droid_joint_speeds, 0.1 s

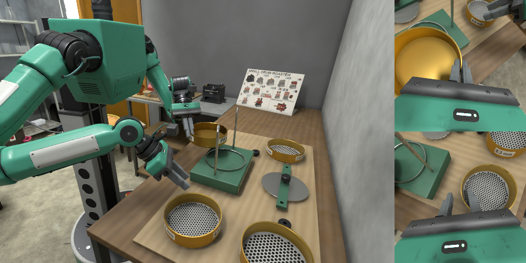R joints -15 57 1 132 -138 60 20, 480 -353 100, 64 19 -75, 29 -96 0, 34. L joints 27 3 -53 121 -157 90 9, 440 -135 142, 34 -57 -75, -86 -51 -1, 5. Torso joints 680. Base. Camera 610 -815 467, -19 89 -41, 98 22 3

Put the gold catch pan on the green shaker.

[0.00, 0.00, 0.00, 0.01, 0.00, 0.00, 0.00, 0.69, 0.27, -0.16, 0.06, -0.66, 0.28, -0.36, -0.28, 1.00, -0.001, 0.000, 0.000, 0.00]
